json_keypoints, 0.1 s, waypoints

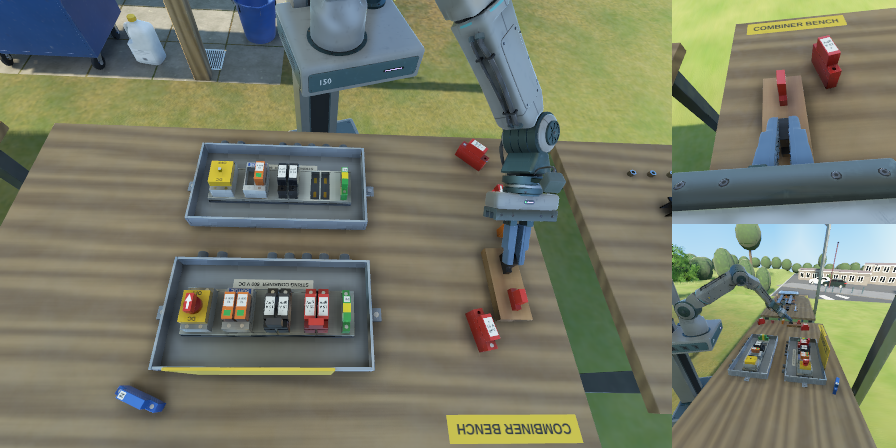R 767 116 56, 76 -25 -60, -31 -95 0, 10. Base. Camera 862 -293 606, -42 18 -89, 31 95 5
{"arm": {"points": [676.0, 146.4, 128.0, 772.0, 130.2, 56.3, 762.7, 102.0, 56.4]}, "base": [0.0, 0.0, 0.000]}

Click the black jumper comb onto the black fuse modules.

{"arm": {"points": [675.9, 146.3, 142.9, 770.5, 125.7, 71.4, 764.2, 106.5, 71.4]}, "base": [-1.1, 0.0, 0.000]}
